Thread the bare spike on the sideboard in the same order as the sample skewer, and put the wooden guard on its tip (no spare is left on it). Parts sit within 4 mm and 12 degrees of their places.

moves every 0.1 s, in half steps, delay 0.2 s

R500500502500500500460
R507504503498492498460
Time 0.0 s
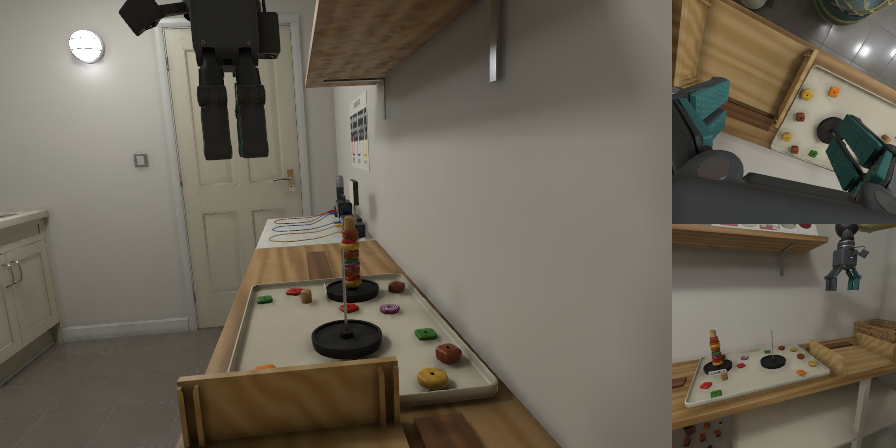C509 R475500355501600500477500597112e394444266

R517510505495482495460
R532520509490470492460
R545526513486458490481
R551530516482452489500e536504532
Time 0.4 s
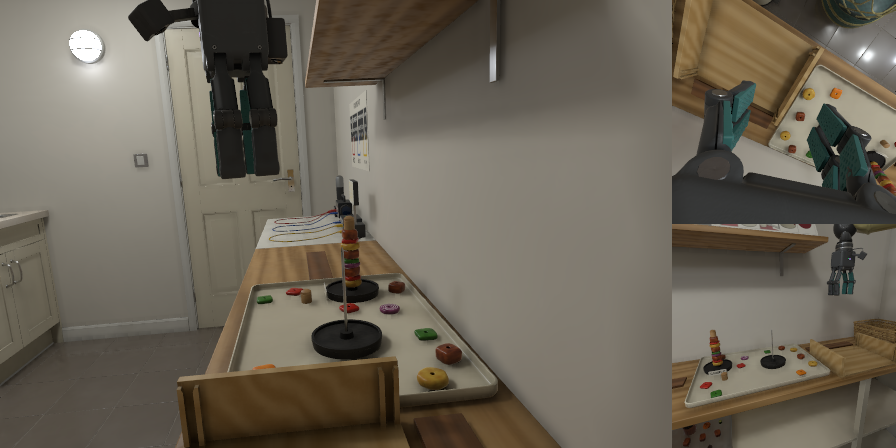C509 R478502356503600498468503595066e395444267

R551532516480448489500e538506532
R551532516480446491500e534506533
R552530517480446491500e532504535
R552530521478446492500e532504535
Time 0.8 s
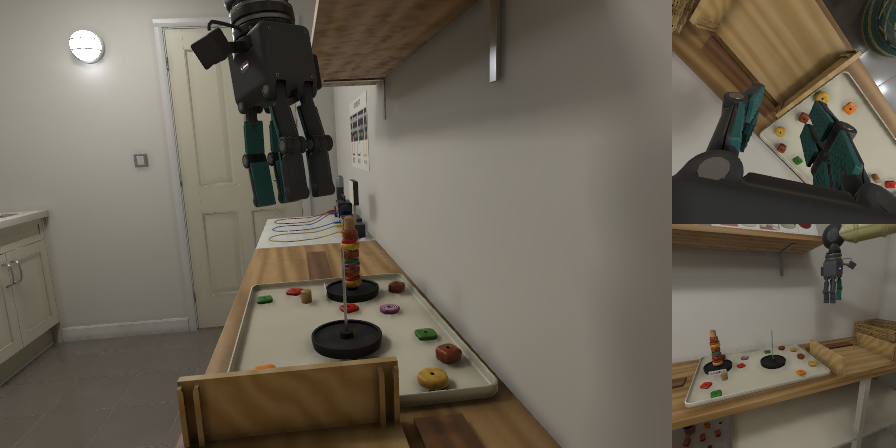C509 R489509358513598487437518575054e403445274

R551528524478446492500e532502535
R549530524477448494500e530504535
R547530524477448494500e531506537
R547530526475448496500e529506538
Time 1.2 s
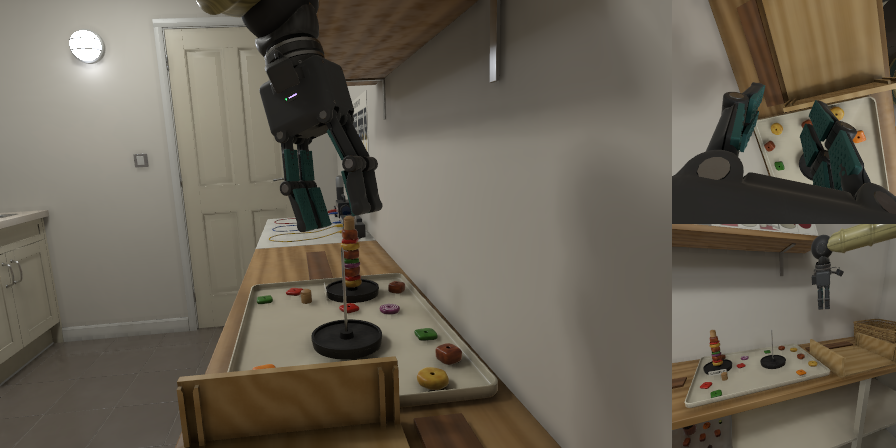C509 R500515363524595479414531541054e410445282

R546528529475448496500e529506538
R542528531473448497500e527506538
R540530534473448497500e527506540
R540530534471448499500e526506542
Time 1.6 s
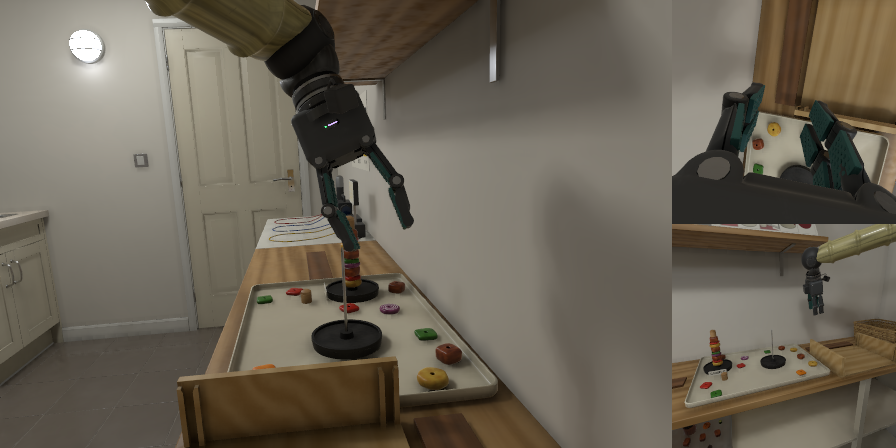C509 R511522368536589473407537499054e417447290

R541530536471450499500e526506542
R539530538471450499500e526506542
R535530541469450499500e524506545
R533530541467450500500e522508545
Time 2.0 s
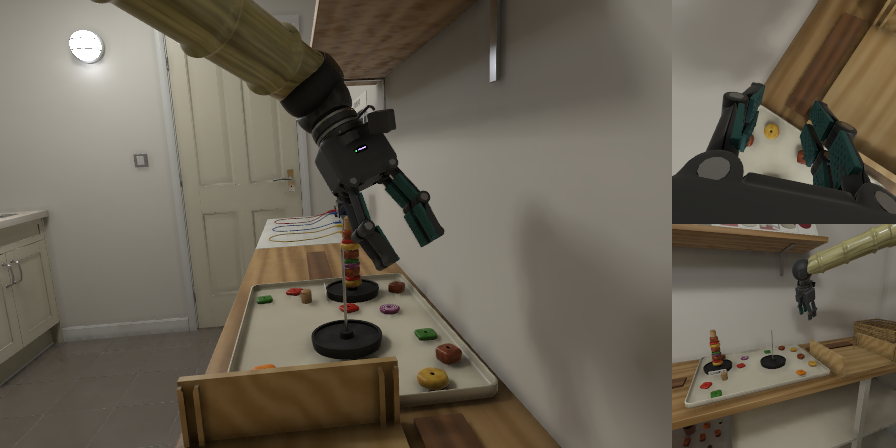C509 R520529376547583470416532457054e423448299

R532532543468452501500e522508545
R532530543470454501500e520506545
R528528542469456499500e518506544
R521524537474462500500e514506536
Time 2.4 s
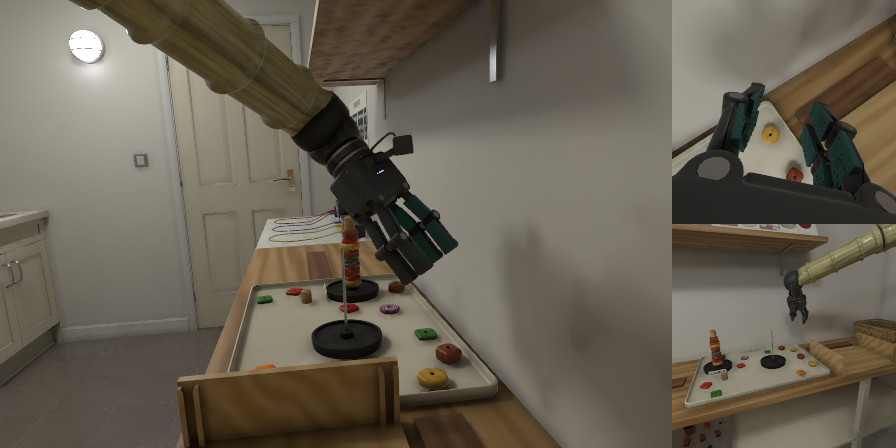C509 R527535384557576469437516424054e428450309

R515518528480472499500e511504527
R509512517490484500500
R503504508496492499500
hold
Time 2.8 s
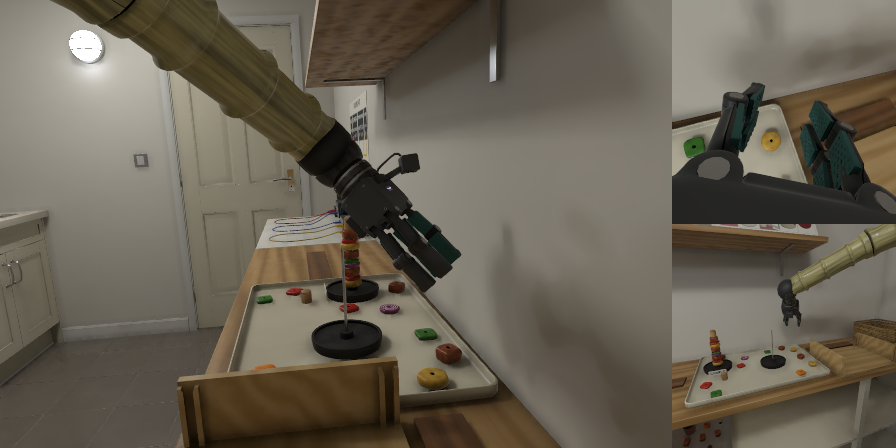C509 R532540391564571471458500409054e431451318

R498498500500500500500
hold
hold
R498512500
R498530498
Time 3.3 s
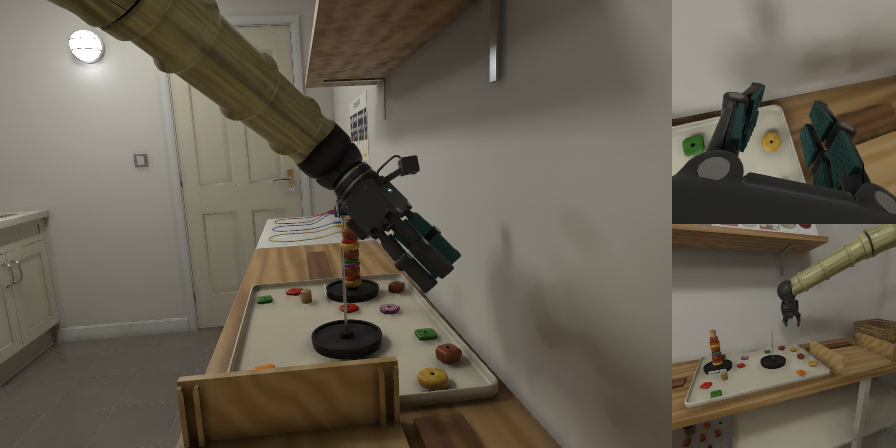C509 R532540392565571471460500409054e432451318

R498554498e515522504
R495570497e519530503
R495580495e521534506
R495580497e522534508
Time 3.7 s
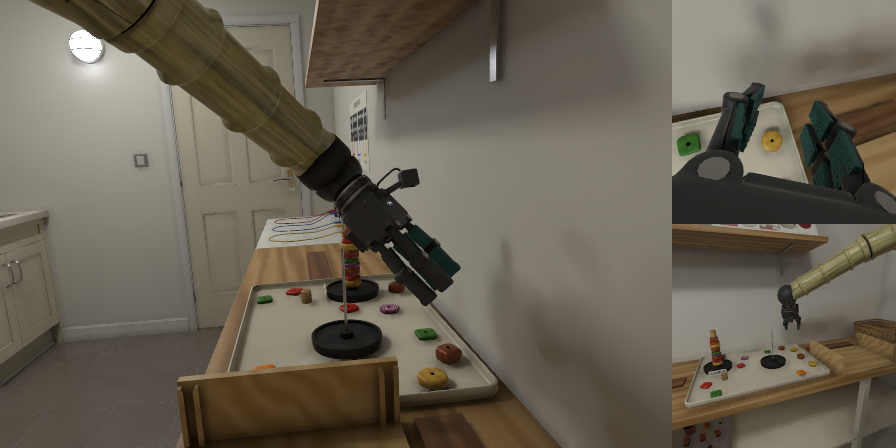C509 R532547392565571471460500409054e433454319

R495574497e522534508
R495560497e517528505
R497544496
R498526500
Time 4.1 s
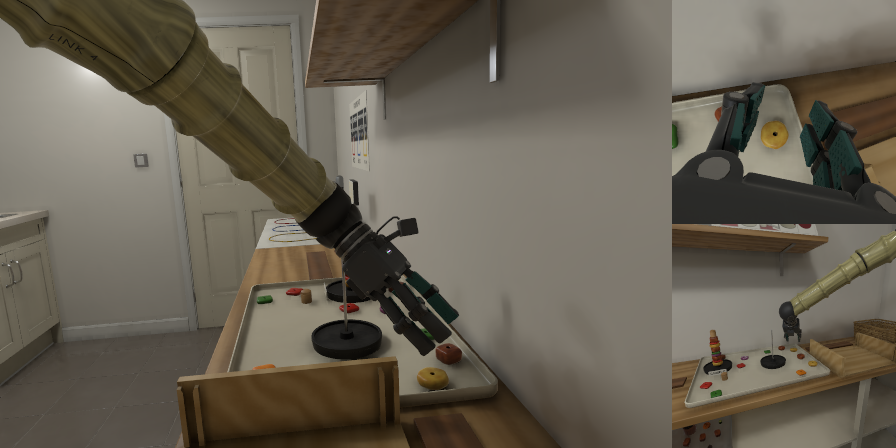C509 R531564391565571471459500409054e438461321

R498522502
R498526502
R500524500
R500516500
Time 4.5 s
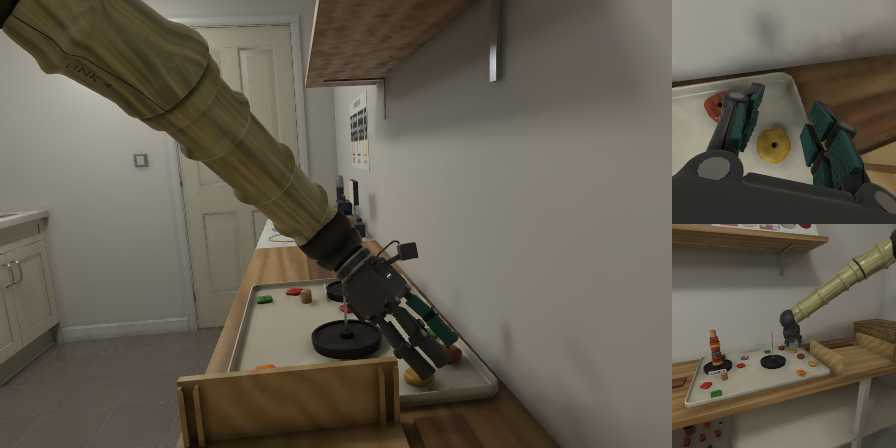C509 R531571390565570471460500409054e440464322

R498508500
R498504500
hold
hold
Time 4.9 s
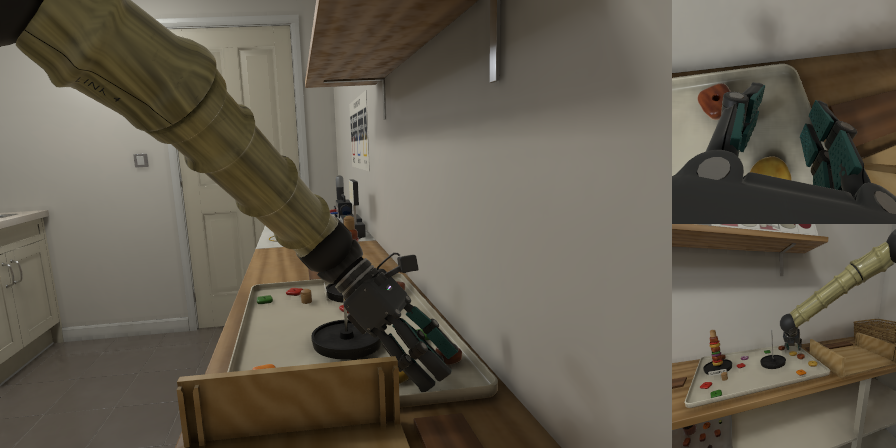C509 R531575390565571471460500409054e441466324

R498496500500500500509e501504492
R494480503500498502500
R487468504503494504500
R469470511503484506500
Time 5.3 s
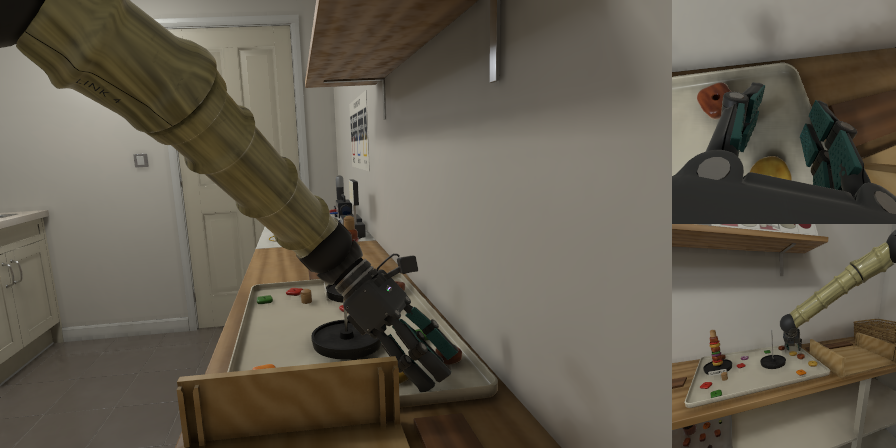C509 R530575390565571471460500409056e441466323

R458484517504478510500
R457496520504476510500e486492464
R464502516504478510500e490500465
R473512511502482510500e496506476
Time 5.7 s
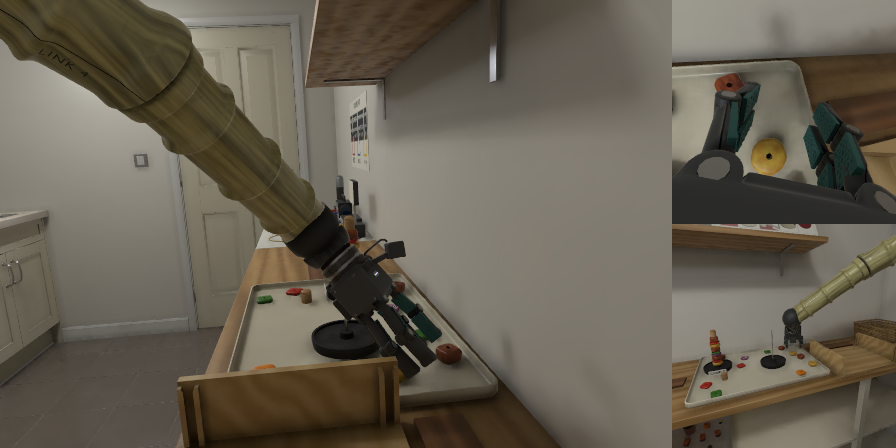C509 R525570393564574479469500405063e438462318

R485522507501486508500
R492526503501492504500
R498522502500496502500
R498512500
